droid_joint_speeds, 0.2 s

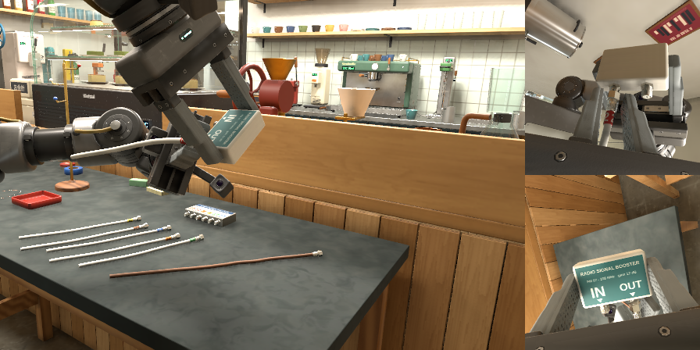R joints 143 0 -121 125 -69 9 117, 490 -135 294, 51 -30 -81, -85 0 -53, 69. L joints 63 11 -64 73 -38 65 -13, 481 -93 278, -55 -78 30, 48 0 88, 21. Torso joints 694. Camera 130 -407 352, 82 52 -23, 54 -84 4

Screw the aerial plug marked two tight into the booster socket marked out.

[0.00, 0.00, 0.00, 0.00, 0.00, 0.00, 0.00, 0.46, -1.25, -0.25, 1.29, 0.57, -0.10, -0.86, 1.61, 0.81, 0.000]
